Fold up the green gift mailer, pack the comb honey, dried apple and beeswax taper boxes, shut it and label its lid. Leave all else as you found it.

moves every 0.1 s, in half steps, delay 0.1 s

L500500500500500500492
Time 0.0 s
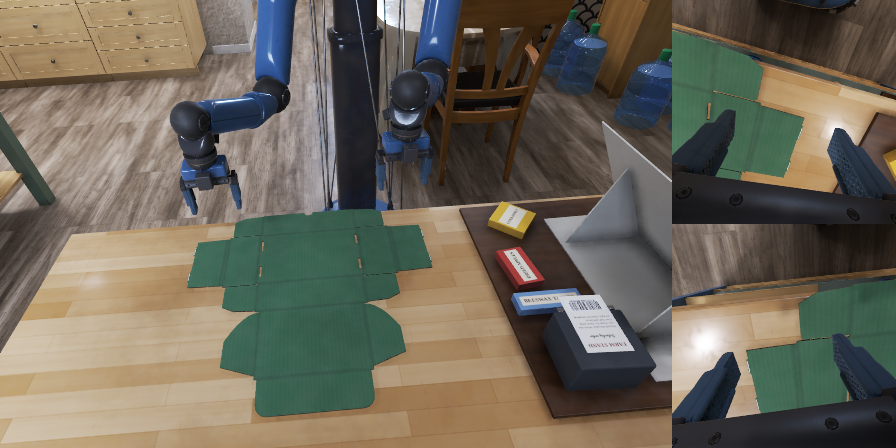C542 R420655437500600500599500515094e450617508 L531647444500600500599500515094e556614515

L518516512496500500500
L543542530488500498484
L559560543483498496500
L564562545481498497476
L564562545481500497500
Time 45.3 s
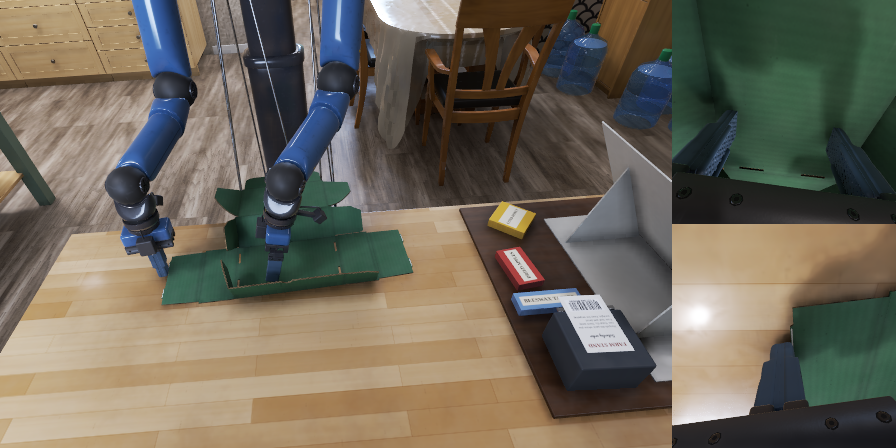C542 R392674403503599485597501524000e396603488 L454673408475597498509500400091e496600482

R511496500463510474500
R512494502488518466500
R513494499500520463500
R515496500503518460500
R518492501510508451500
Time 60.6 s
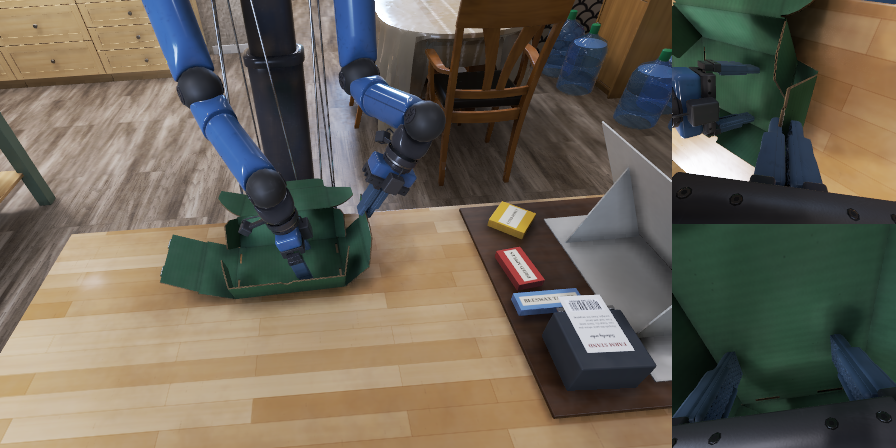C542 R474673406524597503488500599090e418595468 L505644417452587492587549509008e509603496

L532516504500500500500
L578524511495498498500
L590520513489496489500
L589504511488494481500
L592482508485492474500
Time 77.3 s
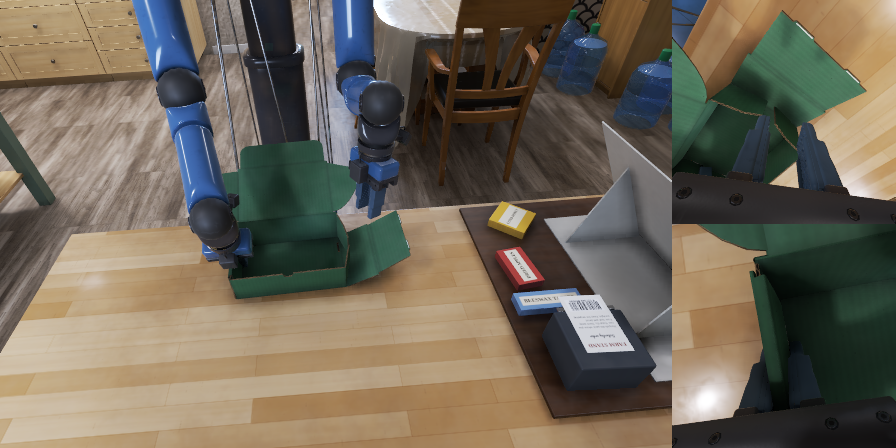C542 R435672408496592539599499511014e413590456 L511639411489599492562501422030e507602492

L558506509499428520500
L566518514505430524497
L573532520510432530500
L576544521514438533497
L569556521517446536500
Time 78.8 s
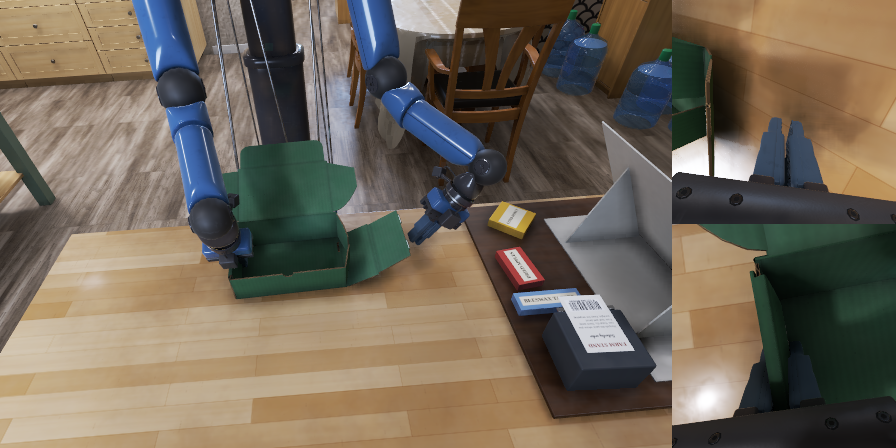C542 R435672408496592539599499511014e413590456 L536670420440580493579560508008e524599483

L492498497501500497500
L468492491503500490500
L447480487503502492512
L443458489500502506500
L449444493499500518526
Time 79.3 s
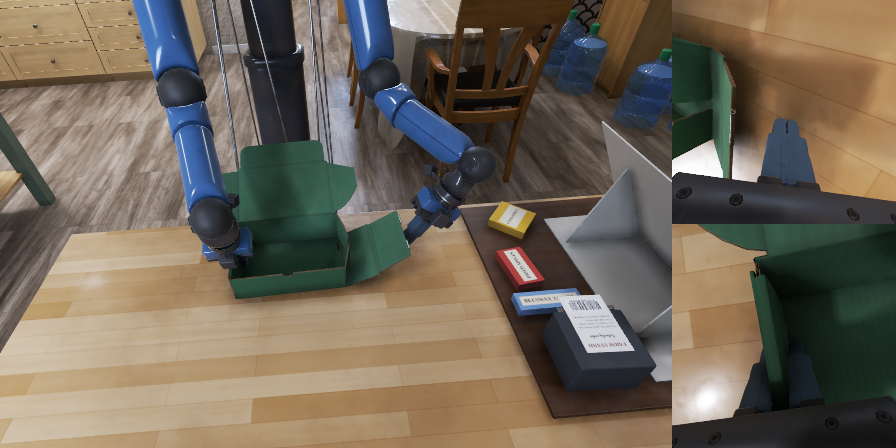C542 R435672408496592539599499511014e413590456 L530668419444583495582556509000e519600485

L454446493497500510500
L452452494500500496530
L448456493502500488500
L446458494502500484506
L448460493503500481500
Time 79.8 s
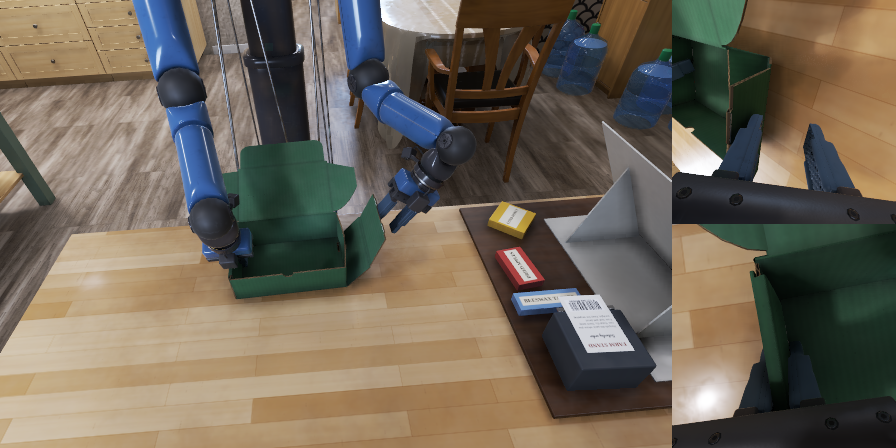C542 R435672408496592539599499511014e413590456 L516653417443582494581558508043e513602491

L447464492502500484500
L441474492501500491500
L436490492500500496500
L436512492
L443532493
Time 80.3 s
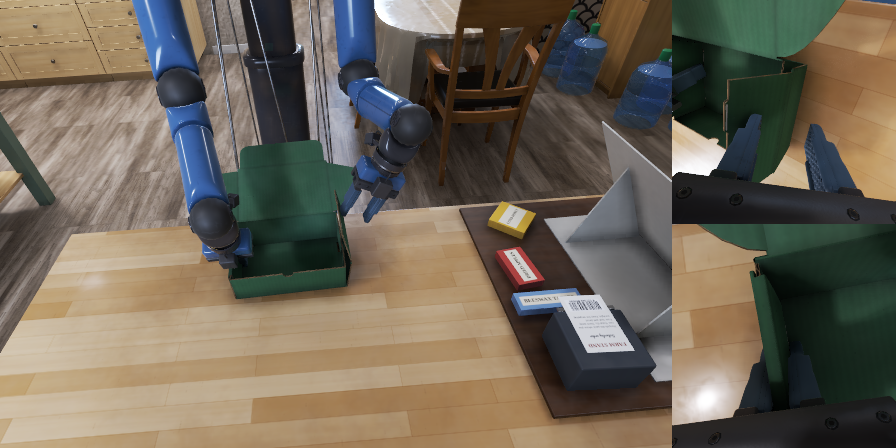C542 R435672408496592539599499511014e413590456 L500645415454589495588546509045e508603495

L462552496
L480562498500500496504
L492554497506502478500
L497542497512504465500
L497532497516504461500
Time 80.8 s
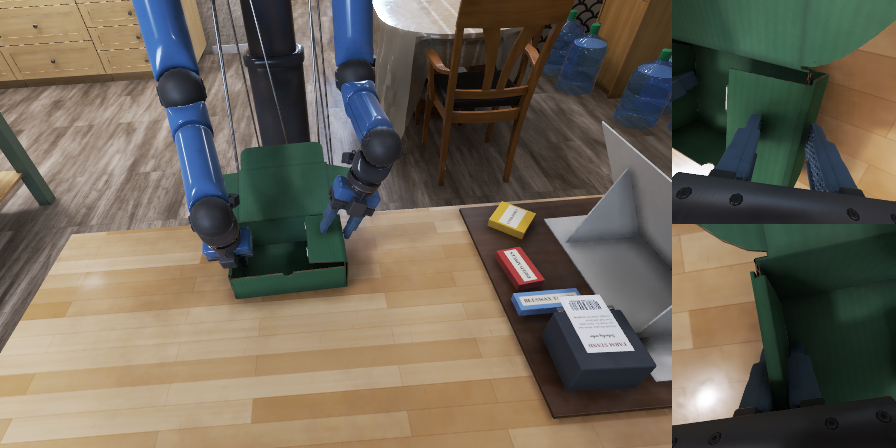C542 R435672408496592538599500511014e413590456 L490658415460592497591540510050e506603495

R499506507 L497530499524504464500
L500528500530504468500
L502528499534504473494
L504530498539504480500
L506532498539502489492
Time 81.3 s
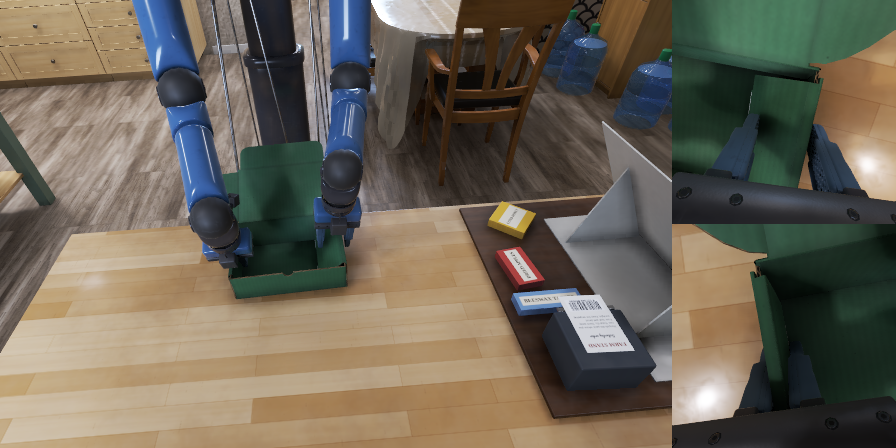C542 R435672408496592539599499511014e413590456 L490665415490597521599507511050e502600481

L508538499528500495500
L509540501516500498500
L507526501
L508522503505500502494
L509520505508500503500
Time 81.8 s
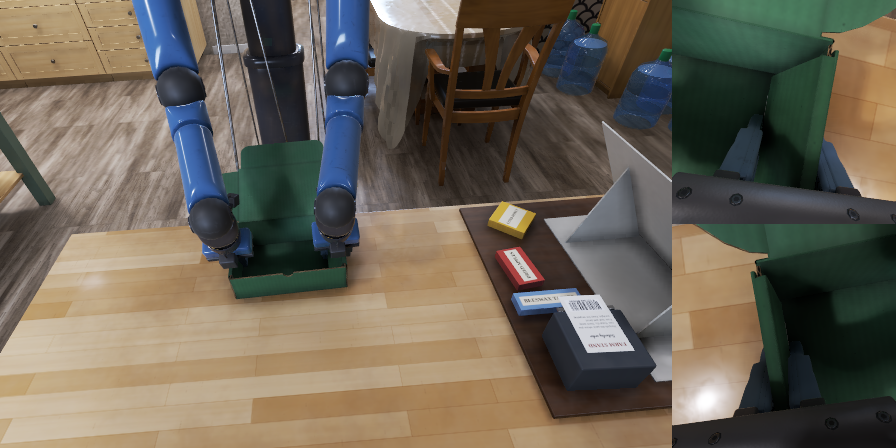C542 R436672408497592539599499510014e413589455 L491672414497592539599499510042e501594465

L509516507508500503490
L507506508510498503490
L506498508512496504490
L507494508512496502490
L509494507511498500490
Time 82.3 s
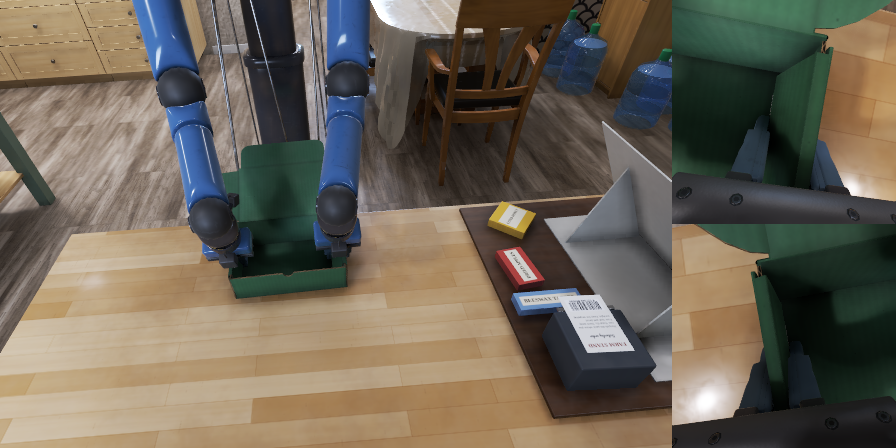C542 R436671408497592540599499510014e413589455 L492672414497592538600500509031e501595467

L509494505508498499490
L509494505508498499490
L508494503508498499490
L506494504506498500490
L503494503503498503491
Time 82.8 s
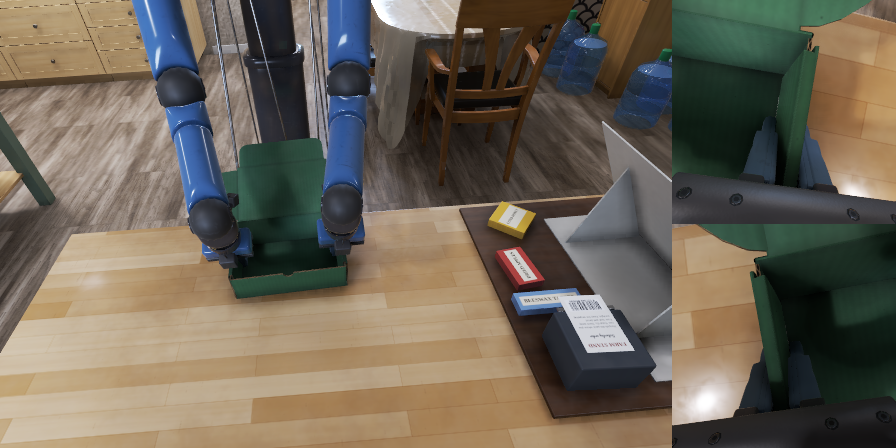C542 R436671408496591540599499511014e413589455 L493670414495591540600501510017e502595467

L503496503499500507492
L503494501495500509492
L502494499494498511493
L502492499490498513500
L502492499491500510500
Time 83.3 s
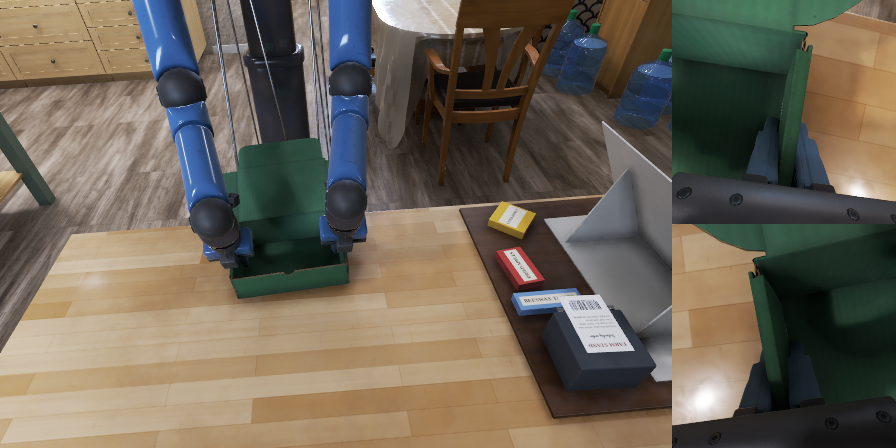C542 R436671408497592539599499512015e413590456 L494670415492592538599504510015e503596470

L501496497504502500500
L500500496513502495500
L499500498510502498500
hold
hold
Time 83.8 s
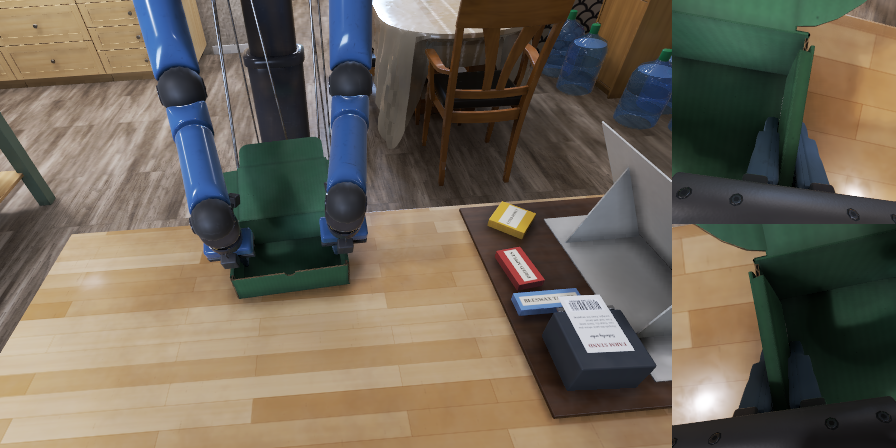C542 R436671408496591540599499511015e413589455 L494670415494591540599502511014e502595468

L500508500504502498506
L502518499506502498500
L503524501
L501526502
L501528502
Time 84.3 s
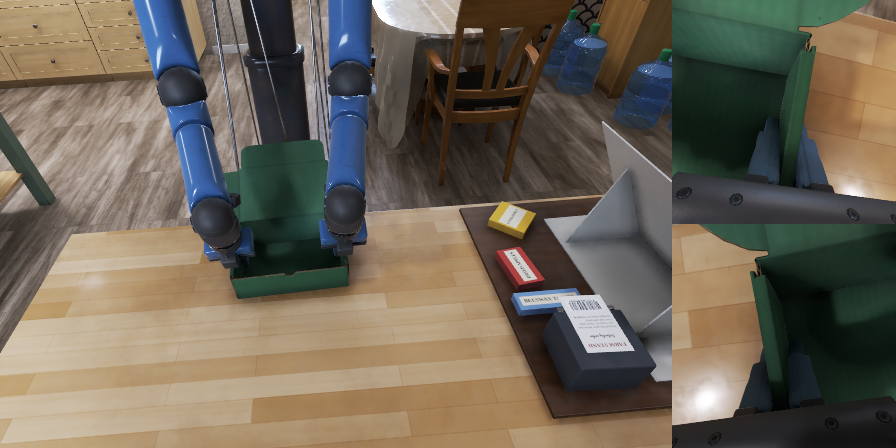C542 R436672408496592539599499511014e413589455 L494671414495592540599501510014e502594467

L501526502
hold
L501522502
L501512502513500499500
R494506502 L502502504
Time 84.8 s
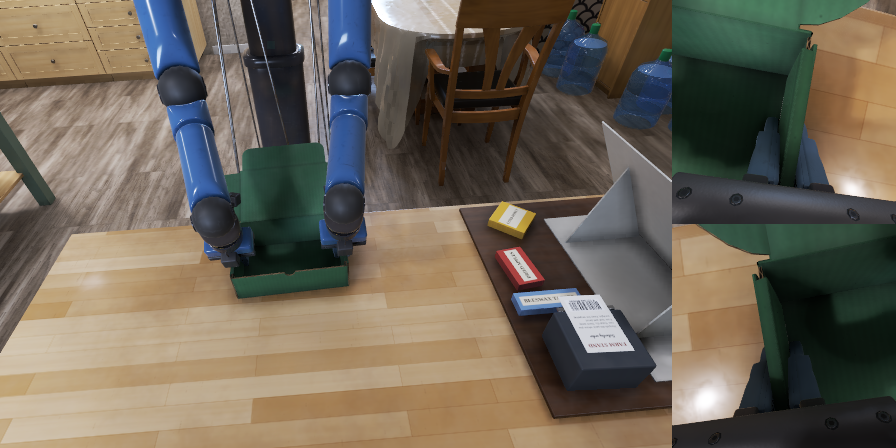C542 R436672409496592539599499511014e413589455 L494672414496593537599501510014e502595468

R496502502507502501500 L501496502
R499498503505502502530 L501492502511500500530
L499494503
hold
hold
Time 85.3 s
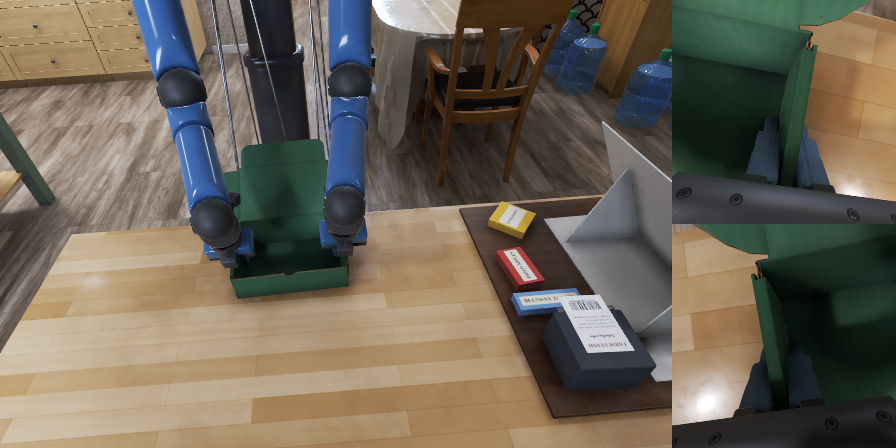C542 R436671408496591541599500511014e413589455 L494671414495591540599500510015e502595467

R499502503
hold
hold
hold
R500482500491500499500 L500482500488500498500
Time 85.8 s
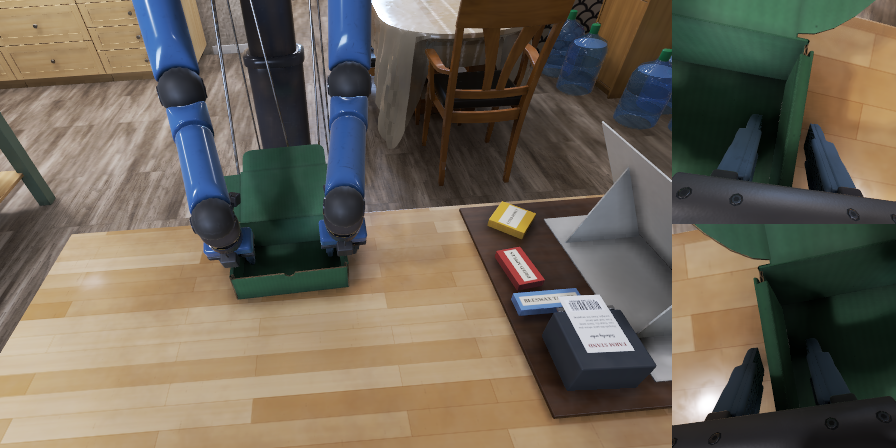C542 R436671409496591541599500510044e414589455 L494671415496591542599500510044e502594466

R500462500478500498500 L500462500477500496500
R500454504472500496500 L499452503473500498500
R498448505468500496503 L500448504469500498503
R499438503459500495500 L503440501459500495500
R495434504455500495513 L506434504454500493513
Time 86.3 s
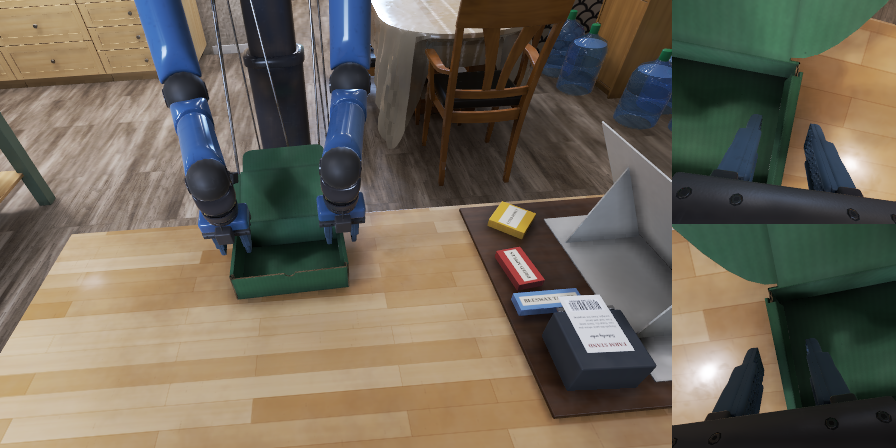C542 R436659409498598518599500510044e409597470 L494659415498598519599500510044e503600481

R484434513453500496500 L513434516452500494500
R470438527455500495526 L524438531455500495519
R458444541462500496500 L533444549460500497500
R458458541471500497500 L531456550471500497500
R477478522 L518478527486500497500
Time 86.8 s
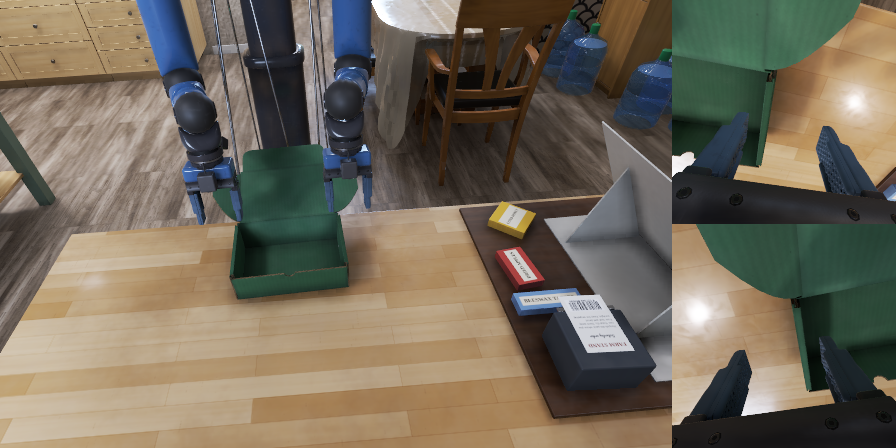C542 R429643415502598478599500510070e399604497 L500643423502598479599500510070e505604510

R493496505496500500500
L500502496500500500500
L500502496
R509508490507500501483 L494510490504500500483
R530528473520500502500 L476528467519500503500
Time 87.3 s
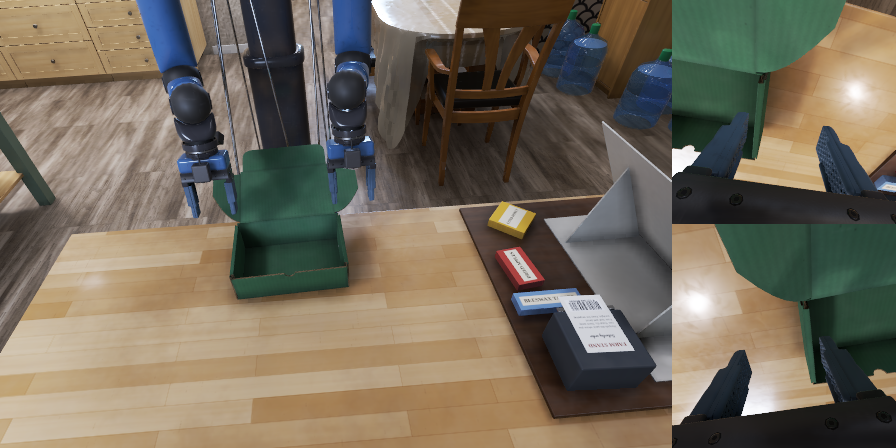C542 R427642416503597475599500510070e396604504 L502642424503597475599500510070e505603517

R543548458535500505474 L465550452534500503474
R538564461545500505500 L471564456545498505500
R525570472550500506493 L479570470552498507470
R511570489550500506500 L490568487550500506500
R503564503545500505496 L496564502544500506490
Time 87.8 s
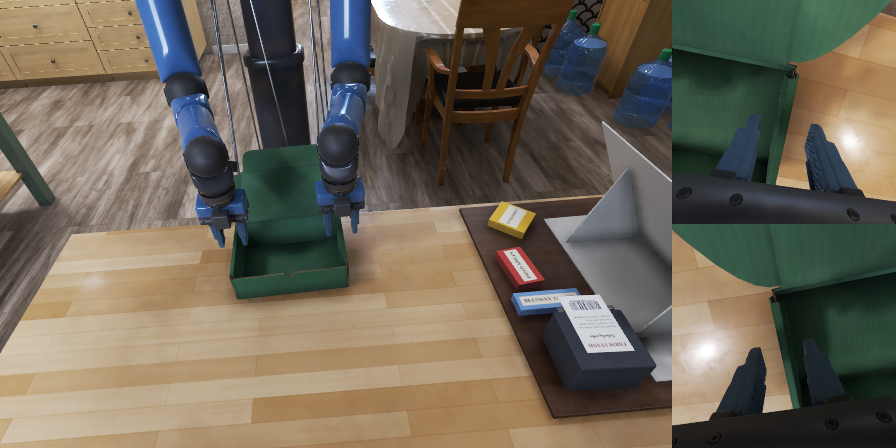C542 R436657408498599513599500510039e406600478 L494657414499599513599500511040e503602490

R499554509536500505500 L499554507536500505500
R500548504529500503500 L500546506529500503500
R499542503525500503464 L501540502523500504464
R498524501 L500524500514500503500
L500508500
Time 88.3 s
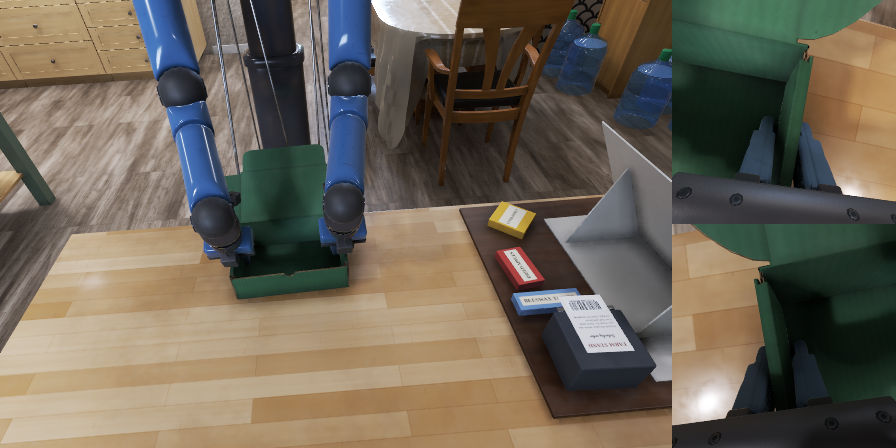C542 R436670409495591541599500511022e414589455 L494670415496591541599500511022e502595468

hold
L500504504
R495504504 L504504505500500500500
R493504503 L506504504
R488504503501500502500 L510504504
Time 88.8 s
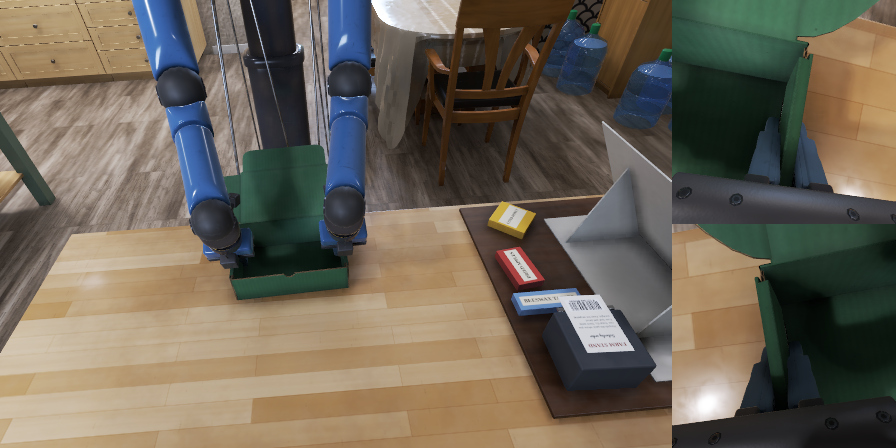C542 R436671408496591542599500511013e414588454 L494671415495591542599500511013e502594466

R486504503502500499500 L513504505
R486504502502500495500 L513504505500500506500
R486504502503500492500 L512504504499500509500
R486504502501502497500 L512504504499498503500
R488504503502502504500 L512504504499498498500
R488504503502502504500 L512504504501498497500
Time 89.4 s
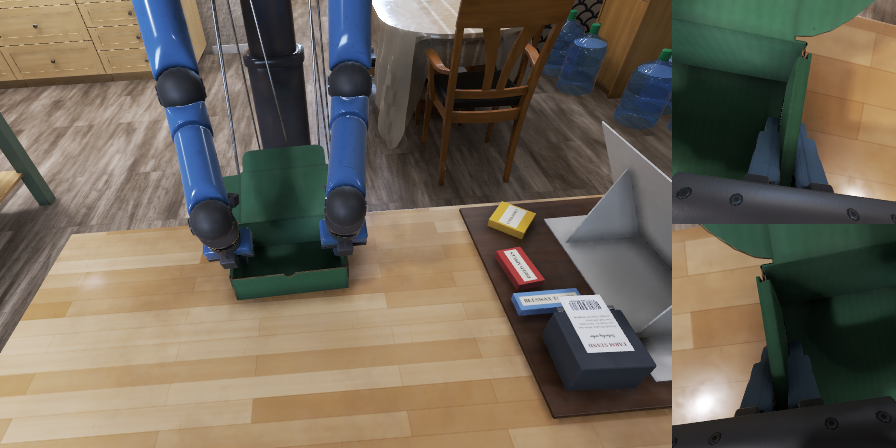C542 R436671408496591542599499511013e413589454 L494671415495591542599501510013e502594466

hold
L510504504
hold
R488504503501500502506 L510504504500500500506
R490510502 L508510503
R493516503 L506516504
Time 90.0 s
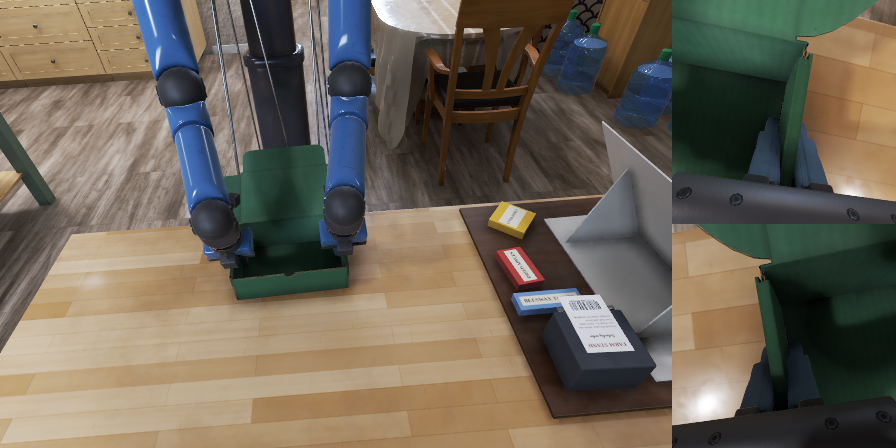C542 R436671408496591542599500511013e414589454 L494671415496591542599500510013e502594466

R493524503 L504524505
R495530504503500501506 L504530505
R493530505504500505506 L504530505503500497506
R494530507506500508500 L503530507507500495500
hold
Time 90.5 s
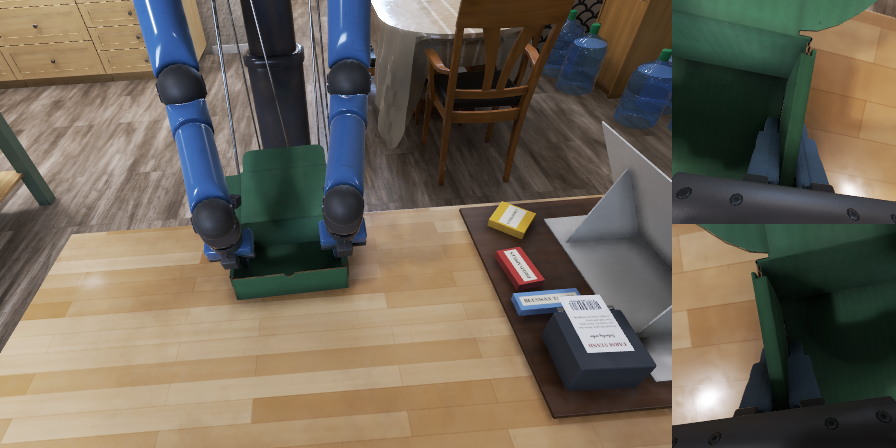C542 R436672408496592539599500511014e414588453 L494672414496592539599499511014e502594466

hold
hold
R496520510512500504500 L502522510
R497512510512500502500 L499512509512500502500
R497502510513500499500 L499502509510500504500
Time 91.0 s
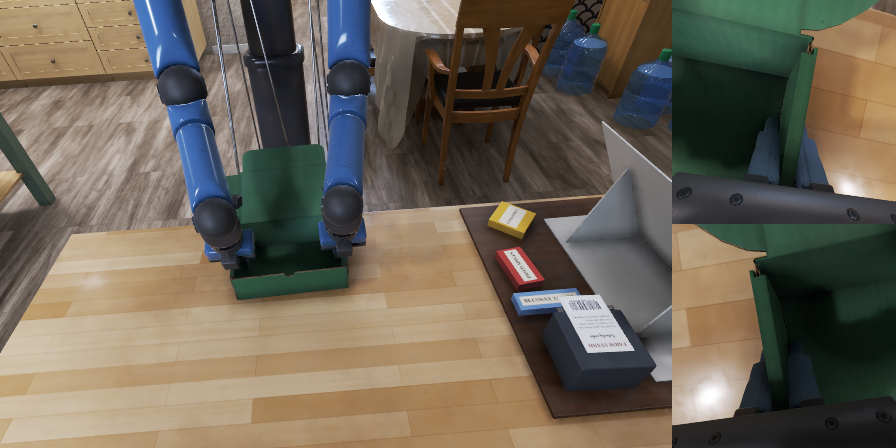C542 R436672408495593537599501511014e414588454 L494672414497592538599499511014e502594466

R497496510 L499496509
R497492510509500501530 L499492509507500501530
R498494512507500501500
L499498507
hold
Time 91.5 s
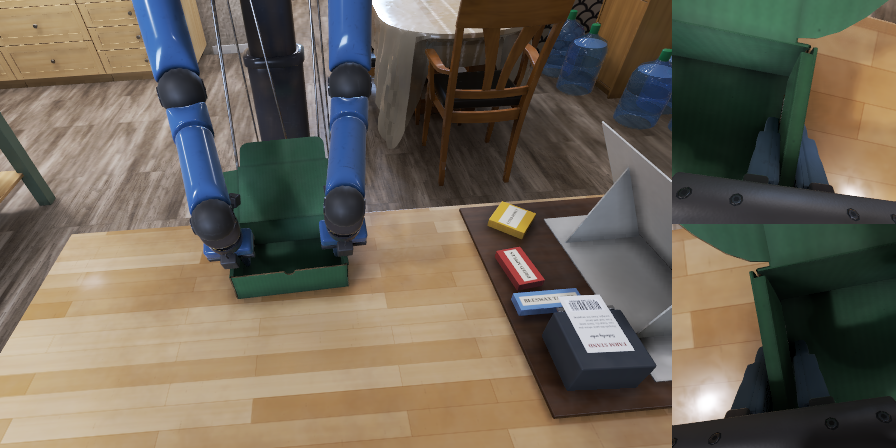C542 R436671408495591541599500511030e414589455 L494671415495591541599500511014e502595467

hold
hold
hold
R500502500
hold
hold
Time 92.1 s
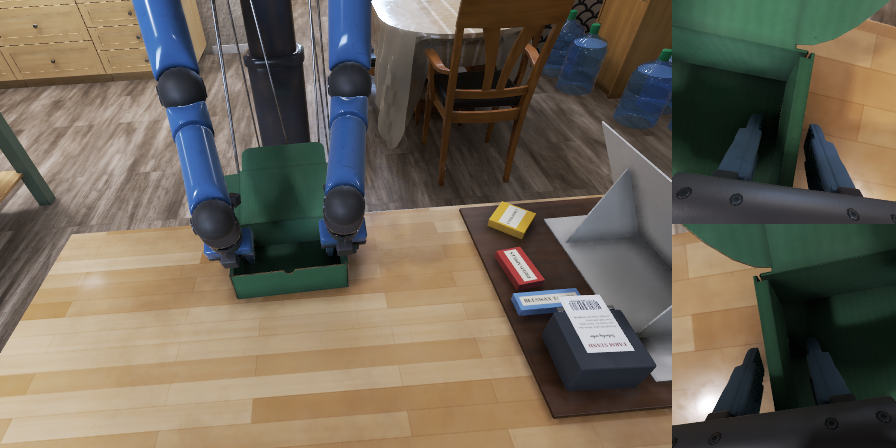C542 R436671409495591542599500511044e414589454 L494671415495591541599500511044e502595467

hold
hold
L501500502
L503500503
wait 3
R500482500489500500500 L500482500490500497500
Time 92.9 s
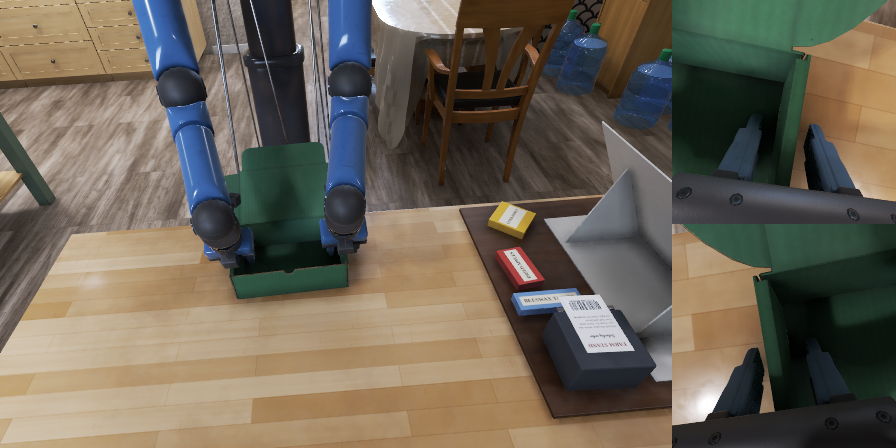C542 R436671409495591542599500511044e414589454 L495671415495591542599500510044e502595467

R500464500478500498500 L500462500478500498500
R500454504474500495500 L499454503473500498500
R500448504470500495504 L500450504470498495504
R498440501462500496500 L501442502461500494500
R494434502455500495513 L503436503455500495513
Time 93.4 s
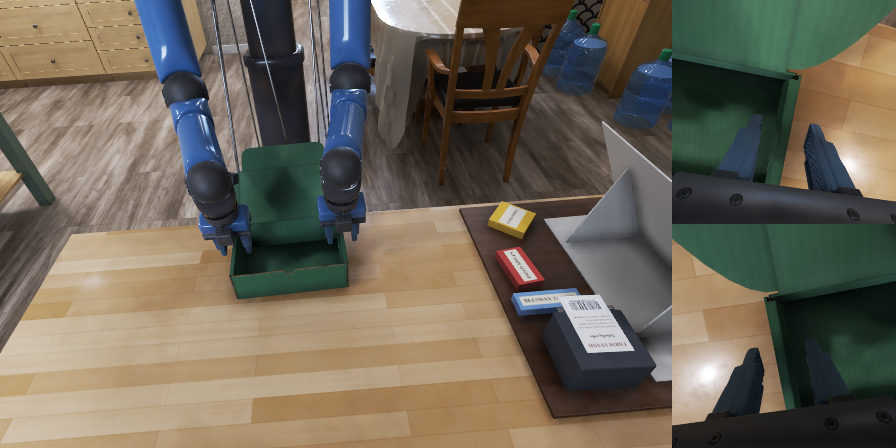C542 R436660409498598520599500511045e409597469 L495660415498598519599500511044e503600481

R483434511452500494500 L512434514453500496500
R471438525453500496513 L523436530455500495520
R460444540460500497500 L530444548459500495500
R459454543471500497500 L531456550468500496500
R474476526484500498500 L519476531484500498500
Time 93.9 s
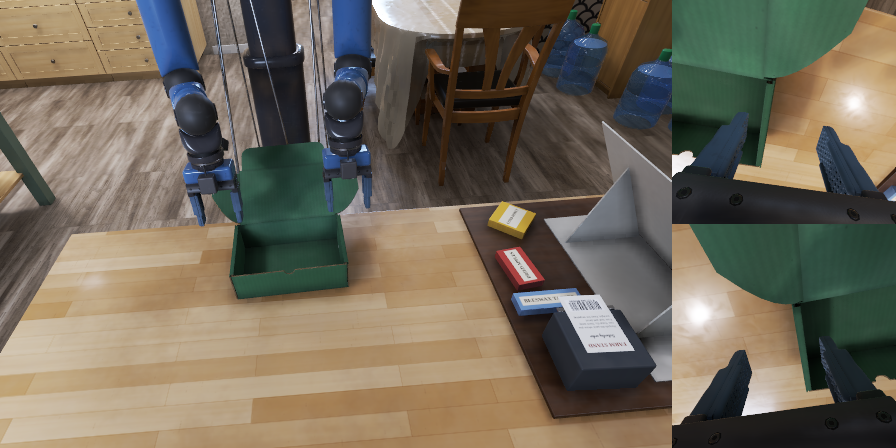C542 R429643415502598479599500511070e399603497 L500643423502598478599500511070e505604510

R492494506
hold
hold
hold
hold
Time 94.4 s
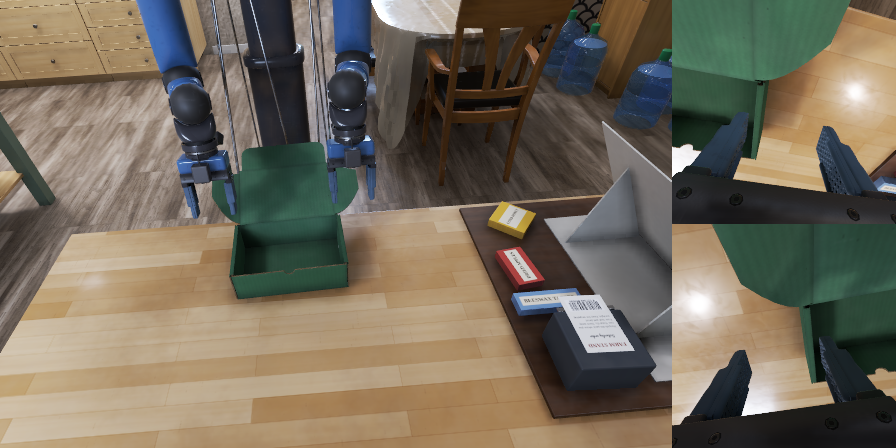C542 R427642416503597475599500511070e396604503 L502642425503597475599500511070e505603518

R499496507
R499496509 L500498504
hold
hold
R494500496498500501497 L508500499500498500503
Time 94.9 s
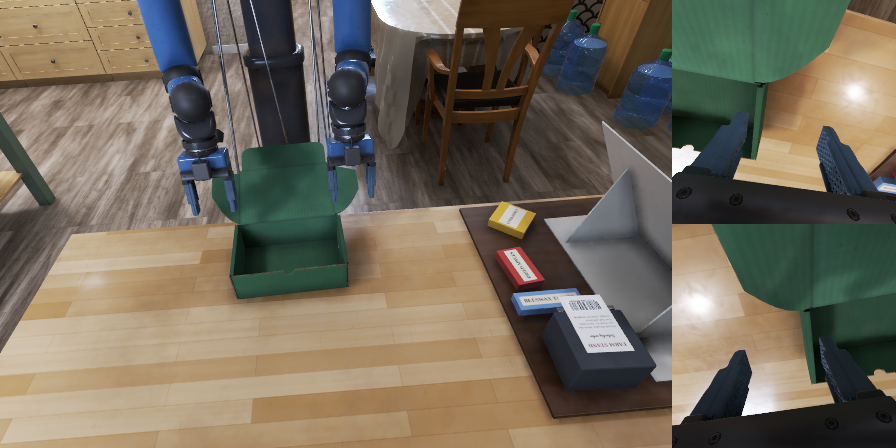C542 R427641418502597475599500511070e396604504 L502641426503597474599500511070e506603518

R465490482494500500500 L545504505503488501500
R433480469490500497500 L587506512506480504506
R419478462488500498500 L605508513508476503500
R418478458489502500493 L607508513508474503503
R418478458489502500500 L607510513508474503500
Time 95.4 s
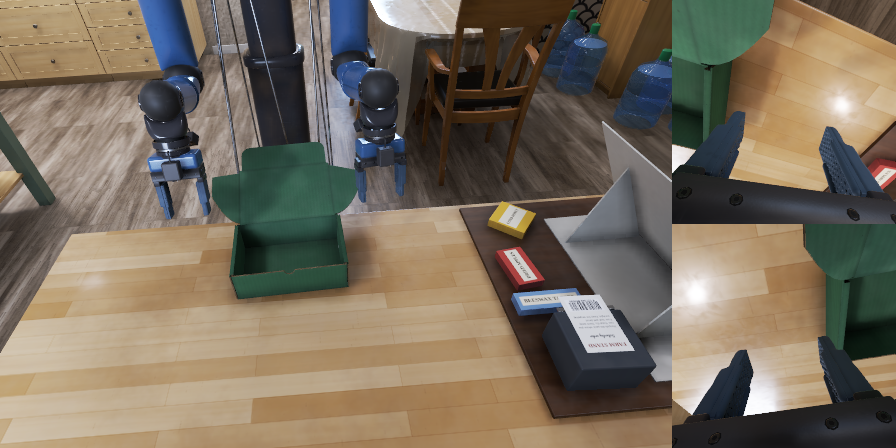C542 R415638412504595469599500511067e396604505 L518643427503598478597502523076e503603517

R423478460489500500500 L609510512508474503503
R453486476492500501500 L607508513508474503500
L607508513508474503503
L607508514510474503500
R501500502500500500500 L607508514510474503503
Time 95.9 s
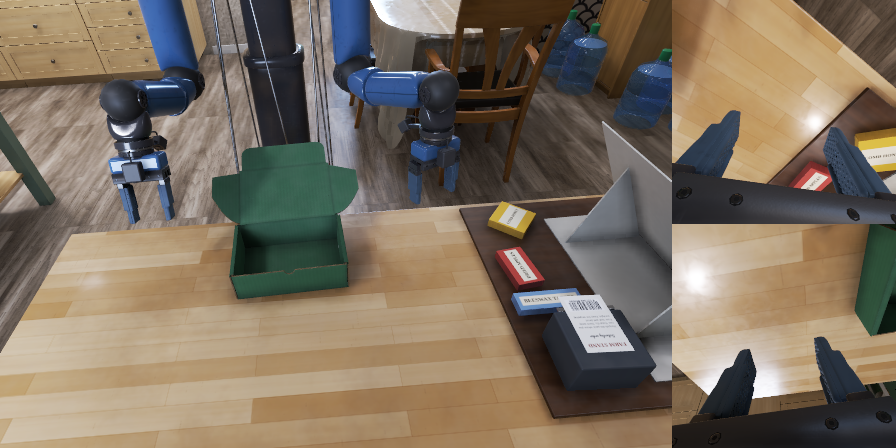C542 R399634404504593462599500510060e397604503 L547645430503599486589503546085e505604506

L607508513508474503500
L607508513508474503503
L607506513508474503500
L607506513508474503503
L605508513507476501500
